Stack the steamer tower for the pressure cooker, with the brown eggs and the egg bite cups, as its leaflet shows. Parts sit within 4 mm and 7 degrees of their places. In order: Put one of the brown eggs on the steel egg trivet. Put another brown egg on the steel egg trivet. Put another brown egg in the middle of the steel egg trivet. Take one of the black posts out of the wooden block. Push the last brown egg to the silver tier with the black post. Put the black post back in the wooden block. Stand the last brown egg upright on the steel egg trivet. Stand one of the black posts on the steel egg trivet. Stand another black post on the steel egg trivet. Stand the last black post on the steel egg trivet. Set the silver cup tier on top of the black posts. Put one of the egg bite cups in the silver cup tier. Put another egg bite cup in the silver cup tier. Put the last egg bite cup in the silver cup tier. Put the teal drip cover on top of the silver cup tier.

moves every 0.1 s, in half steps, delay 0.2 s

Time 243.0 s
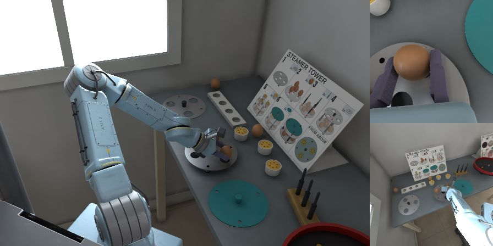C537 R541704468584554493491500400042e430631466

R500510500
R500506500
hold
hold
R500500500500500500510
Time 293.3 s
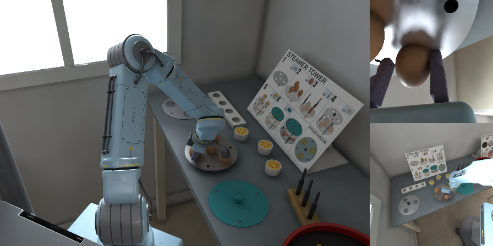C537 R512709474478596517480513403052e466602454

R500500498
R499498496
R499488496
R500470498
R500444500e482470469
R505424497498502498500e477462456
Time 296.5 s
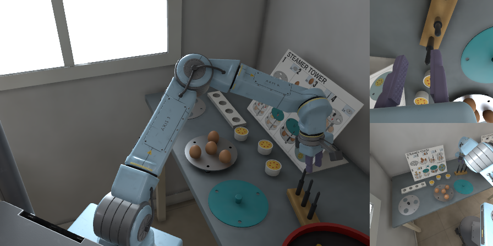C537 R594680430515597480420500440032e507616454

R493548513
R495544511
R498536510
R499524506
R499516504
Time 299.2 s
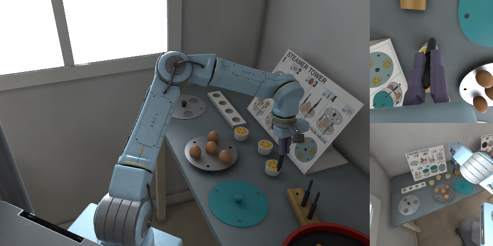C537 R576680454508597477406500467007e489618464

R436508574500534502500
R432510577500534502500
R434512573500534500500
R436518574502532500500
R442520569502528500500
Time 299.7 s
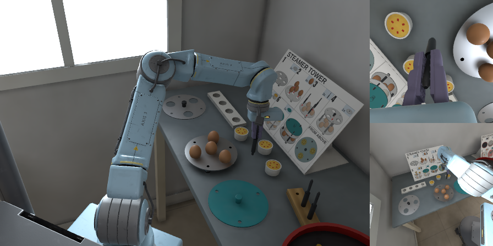C537 R559682472501597475400500496007e480621467

R453518555500522500500
R465514537500514500500
R483508519
hold
hold
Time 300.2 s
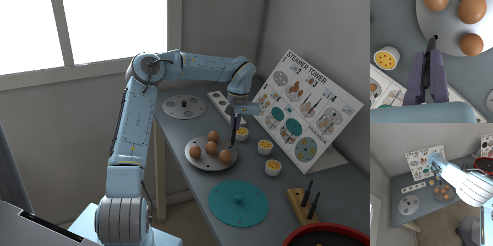C537 R545687489496597476402500519007e473623470

hold
R500510498
R501522496498500502500
R499526496
R500524498
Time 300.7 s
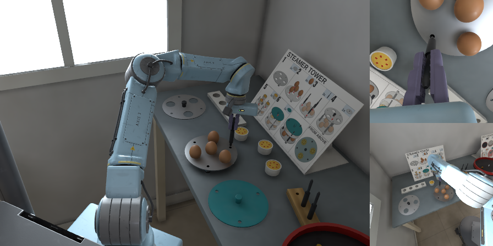C537 R545689489495597476402500519007e473624470

R500516500
R500512500
R500506500
hold
hold
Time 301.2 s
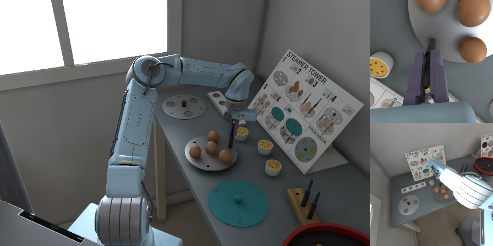C537 R545694489495597475402499519007e473627472

hold
R500500500500500500512
hold
hold
hold
hold
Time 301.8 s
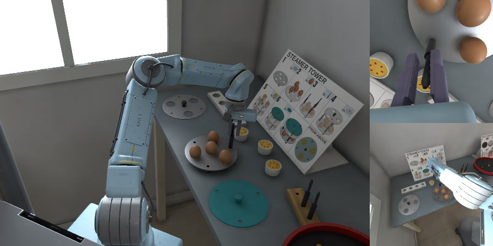C537 R545694489495597475402499519019e473627472

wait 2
Re509480488
Re519464478
Re522460474
Re524464475
Re525464473
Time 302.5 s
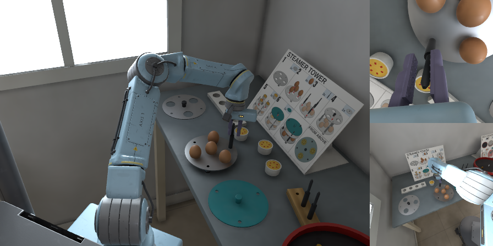C537 R545694489495597475402499519019e476621468

Re527468473
Re527470473
Re528472474
Re529474472
Re531478472
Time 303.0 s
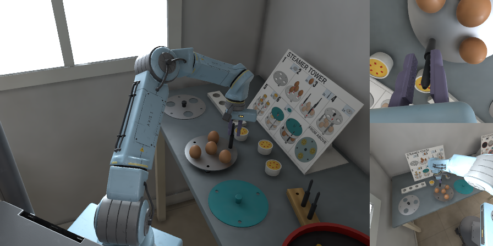C537 R545694489495597475402500519019e484613461

Re530480474
Re530482474
Re530484474
Re525488479
hold
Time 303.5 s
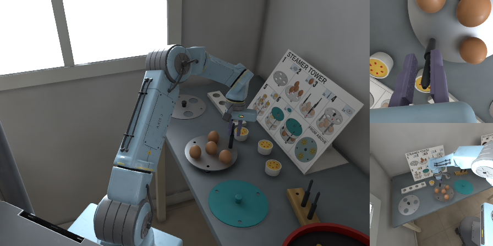C537 R545694489495597474402500519019e492607454

R500500502
hold
hold
R498480500
R494458499e477486495
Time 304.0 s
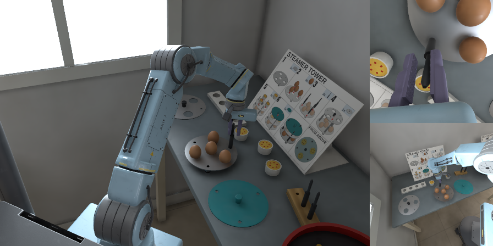C537 R545694489495597474402500519019e494607453

R496430499e464484498
R498416502e461486500
R500424500e469490499
R500446500e480496500
R500474500500500500500e489498502
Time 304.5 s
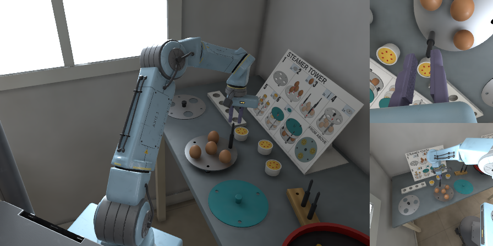C537 R544678489495597475402500519019e488604452

R500492500
R500500500
hold
hold
hold
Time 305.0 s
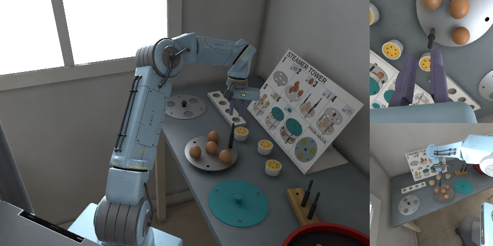C537 R544673489495597475402500519019e485603452

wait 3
R498500502
R498502502502500500500
R497502503505500503500
R496502507507498506500
R494504509511496507500
R493506513514496509500
R493504515518496512500
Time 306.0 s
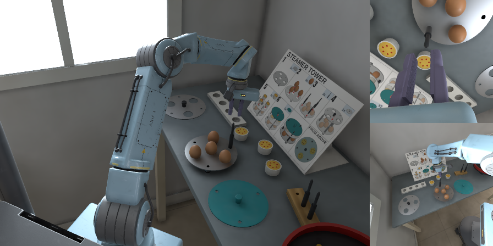C537 R543673490492598480402495517019e485602451

R490504518520496513500e504496493
R487500522524496512500
R488498526528494512500
R491496529532494513500
R491492531534494512500e510488484
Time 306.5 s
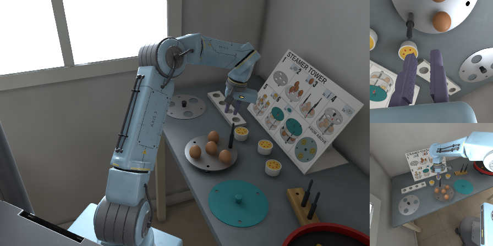C537 R540674495482598498402482511019e487601449

R491488533537496510500e506488483
R492482535541496509500e509486479
R498476536543498508500e511486478
R502472535544500506500
R506466536546502504500
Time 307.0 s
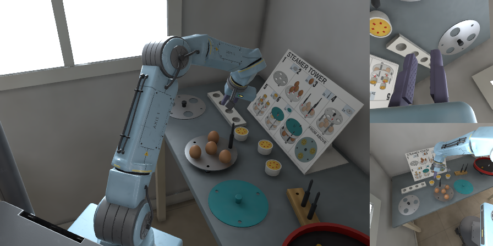C537 R538670505471590534405470497019e490597443

R513460534547504500500
R518456529548508496500
R525452524546510494500
R533448520545514492500
R538446515543518491500
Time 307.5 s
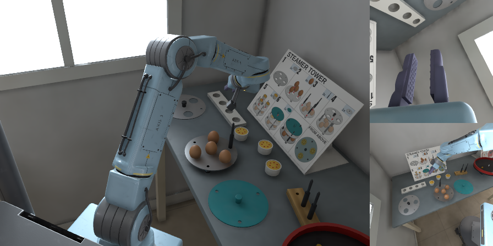C537 R542659514475566570404475489019e494592435

R546444506539524488500e505482466
R556448496536530486500e506480464
R565452484532536487500e504482464
R574458471523544489500e502482462
R579472458514550493500e500482461
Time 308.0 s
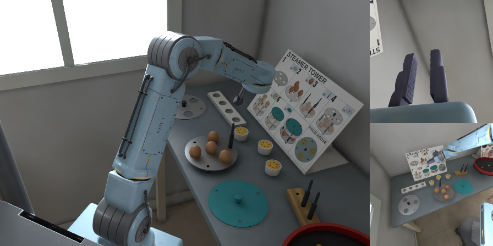C537 R554645515498540591401487503019e495588428

R575486449507550497500e497484467
R566500443499548504500e496486470
R557510439494546509500e496488472
R549516435491544512500e495488474
R539520435489542514500e495490476
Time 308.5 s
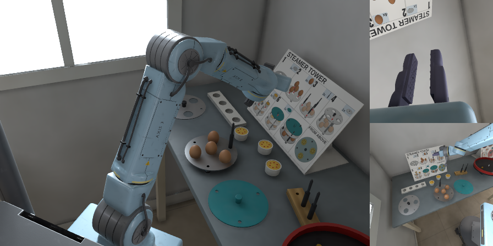C537 R575641500543534583414488550019e495583417

R530524431488540516500e493490476
R522528429488538518500e493490478
R513530431485536519500e495490478
R503534433485532521500
R494534433485530523500
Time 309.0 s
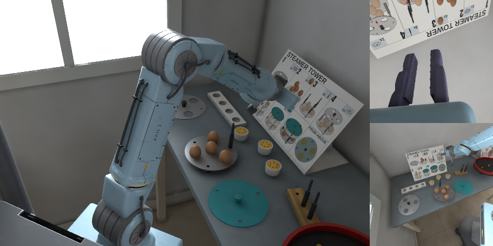C537 R583647483562549561438484577019e494581412

R488532436487528524500
R483530441487526524500
R476530441487524524500
R473528449488520524500
R470528452488518524500e490496488
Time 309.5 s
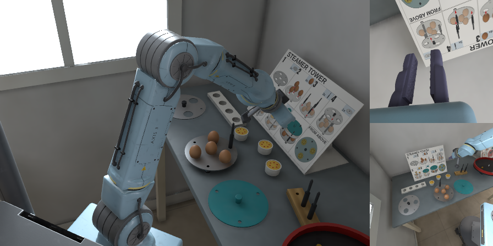C537 R580656465562569536465484592019e492579406

R467524456488516524500
R463522463491514523500
R467518466491512521500
R466516470491510521500
R467514474494510519500
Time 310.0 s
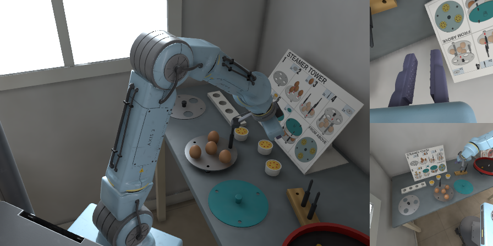C537 R570663452548586518484488598019e489577401

R470512477495508515500
R473510482495506513500
R477508485497506514500
R480506487497506512500
R486504491498504508500
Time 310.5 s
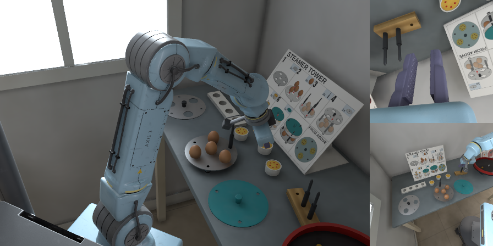C537 R562666446536593511493491599019e488576399

R489502493497502505500
hold
R498500500
hold
hold
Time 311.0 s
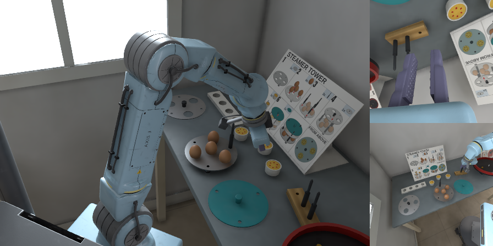C537 R559667445532594508496493600019e487576399

R515502487501502506513
R532506474499506512500
R550514462498512520500
R558520453496516528500
R560524450497516532500
R558526451499516533500
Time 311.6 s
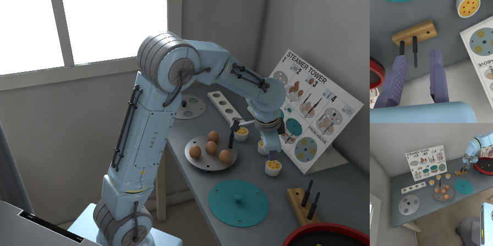C537 R567669438521598505503494600032e493578400

R556528453501518533500
R558528453501520533500
R560526454501518531500
R560524454504516530500e586552482
R550516460503512521500
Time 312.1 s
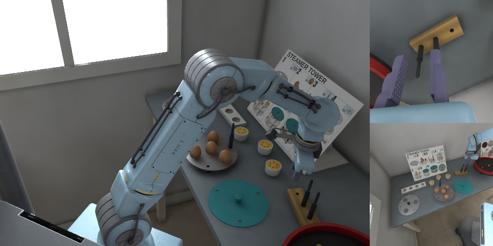C537 R583676425491599504521498598032e515588402

R535508471503508513500
R517502487501504506500
R505500495500502502500
hold
hold
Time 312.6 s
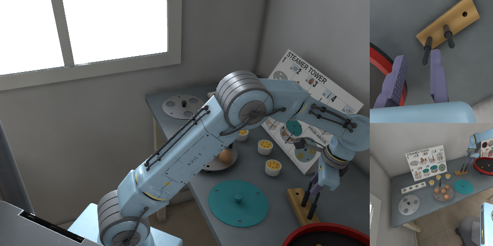C537 R593679417476597507529500596032e531598399

R502516492
R503532486
R507544487
R510546492
R510544494
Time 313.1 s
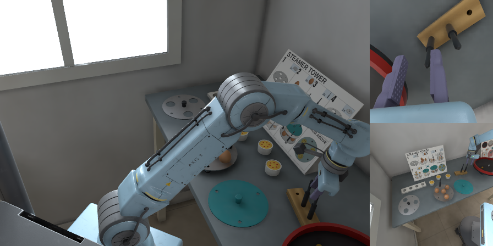C537 R593684415477597508529500596032e532599398

R508536494
R505524495
R503516497
hold
R500502500
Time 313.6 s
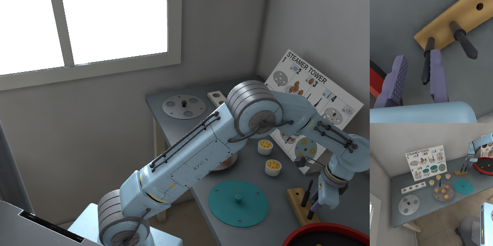C537 R595693414477597508529500596032e537603398

R500500500500500500468
hold
hold
hold
hold
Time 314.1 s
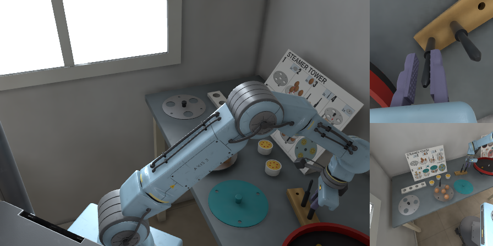C537 R595694414477597507529500596011e538604398

hold
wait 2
R500486500
R498468502
R488448510
R475434519
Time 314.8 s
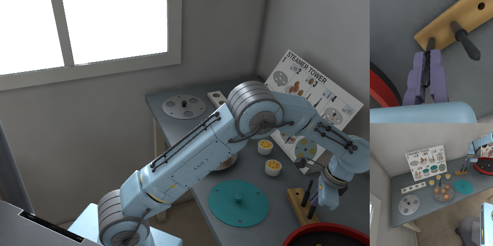C537 R595692414477597507530500596007e536603398

R449442536
R429462552
R417478561
R414488563
R415498561
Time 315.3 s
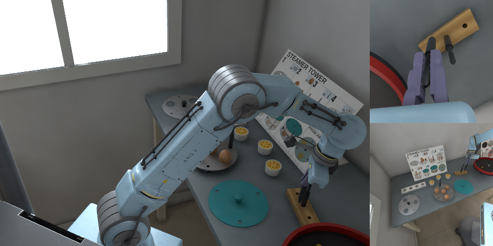C537 R583678423477597508530500596007e522592401

R415502561
R415504561
R415508561
R414512563
R415514561
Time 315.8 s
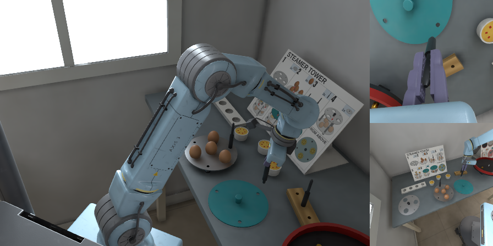C537 R559678440477597508530500596007e508585406

R415516561e473492512
R417518561
R419522560
R422524556
R439520544
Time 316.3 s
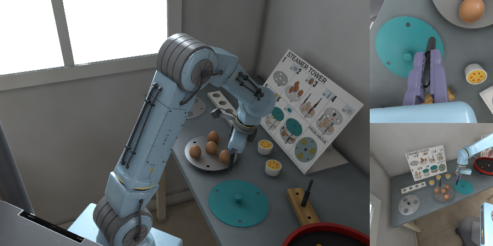C537 R535683457477597507530500596007e500583411

R456514531
R478508516
hold
hold
R500498500
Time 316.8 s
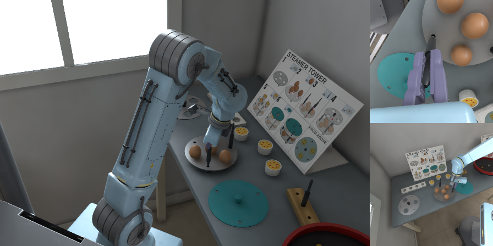C537 R523687466477597507530500596007e497583415

hold
R500500500
R502506500
R502516500
R502522500
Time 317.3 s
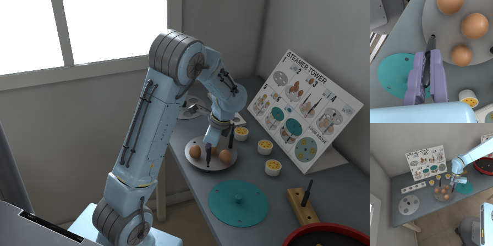C537 R523687466477597508530500596007e497583415

R502524500
R500520502
R500516502
R500510500
hold
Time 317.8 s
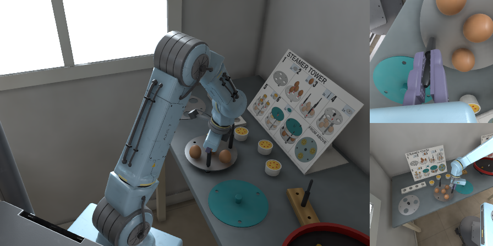C537 R523693466476597508530500596007e500585418

hold
hold
R500500500500500502512
hold
R500500500500500500500
hold
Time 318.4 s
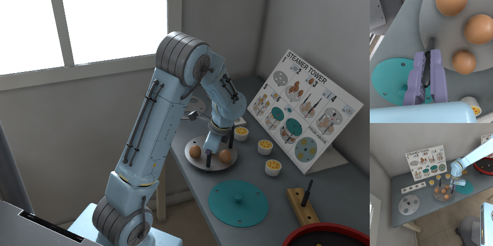C537 R523694466476597507530500596008e500586418

hold
hold
R502486502
R501466504
R502440502
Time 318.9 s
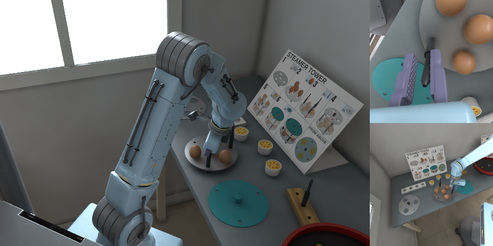C537 R523692467476597507530500596019e500585418

R507422497500500500513
R542440479
R578470456
R599492444
R596498446
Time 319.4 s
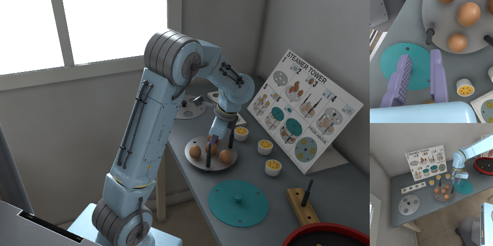C537 R532678462476597507530500596032e497582411

R598500446
R601502445
R599504444
R596504446
R596504446
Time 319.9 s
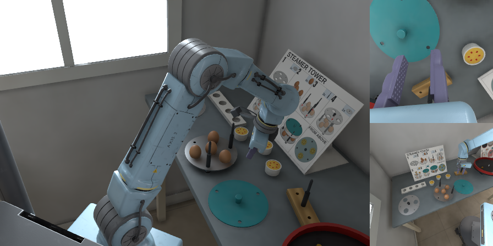C537 R559678447476597508529500596032e510587409

R596504446e562532481
R594504445
R587504450
R568504464
R545504475
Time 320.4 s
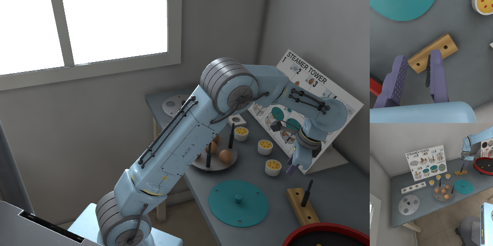C537 R585679432476597507529500596032e527596405

R521500488
R505500497
hold
hold
R501514494
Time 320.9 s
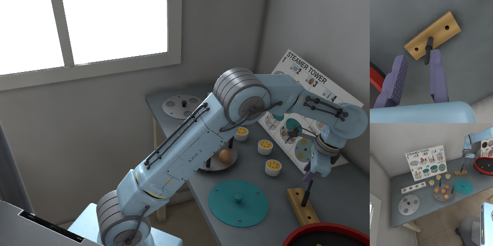C537 R591679429476597507529500596032e531599404

R505532489
R509546488
R510548492
R510544494
R508536494
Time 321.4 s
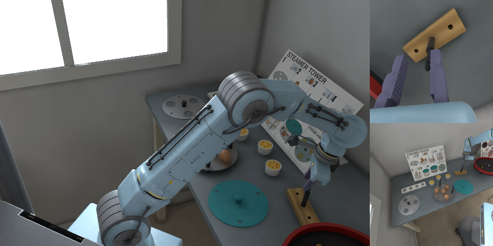C537 R592686427476597507529500596032e533601404

R505526495
R503516497
R502508498
hold
hold
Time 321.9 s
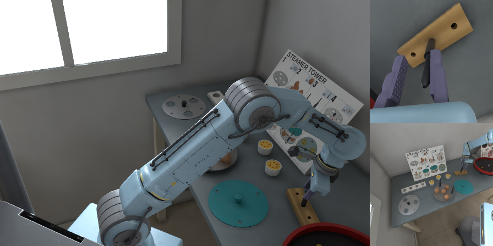C537 R594694425476597507529500596032e537605404

R500498500500500500468
hold
hold
hold
hold
hold
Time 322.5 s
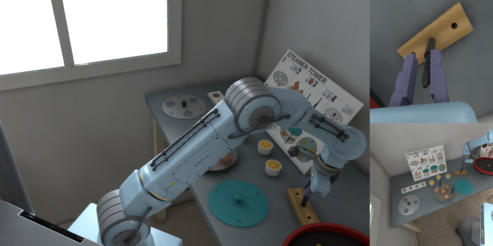C537 R594694425476597507529500596008e537605404

hold
hold
R500486500
R498470502
R487448511500504500500
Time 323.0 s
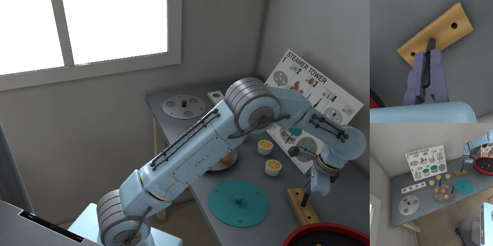C537 R594694425476597507529500596007e537605404

R474436523500506500500
R452442542500510500500
R434458559500514500500
R425468569500514500500
R423476569500514500500
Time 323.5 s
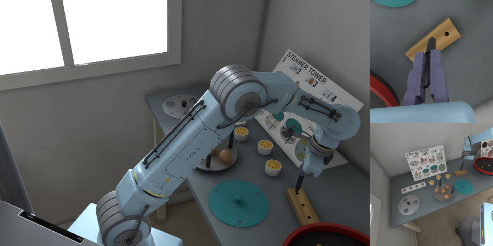C537 R584679434477597509537500593007e525595406

R423482571500516500500
R423486571500518500500
R420490572500518502500
R420492572500518502500
R421494570500518500500
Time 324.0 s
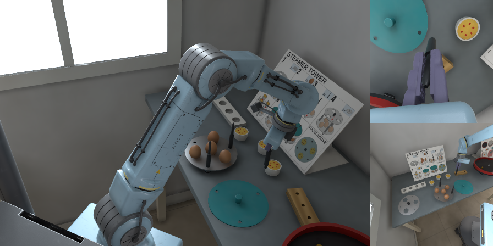C537 R562674454479597512551500586007e510587412

R423496569500518500500
R421498570500518500500e462490512
R420502572502518500500
R423504571502518500500
R423508571500518500500
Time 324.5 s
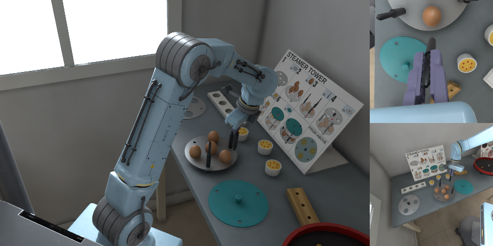C537 R540673474481597516565500576007e498584416

R423514571500516500500
R423520569500516500500
R428532564500514500500
R436544557500512500500
R459546536500510500500
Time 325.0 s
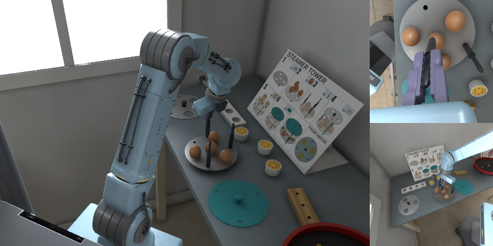C537 R519679493484597519577500564007e490586425

R480542518502508500500
R492526506
hold
hold
hold
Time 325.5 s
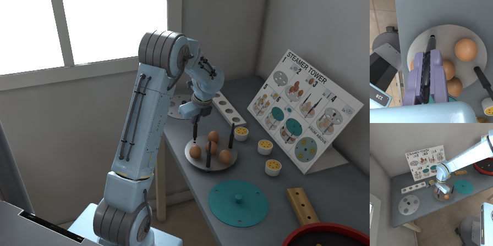C537 R513687499485597520580500560007e489588431

R502510498
R500522498
R500526498
R500522500
R500518500
R502512500
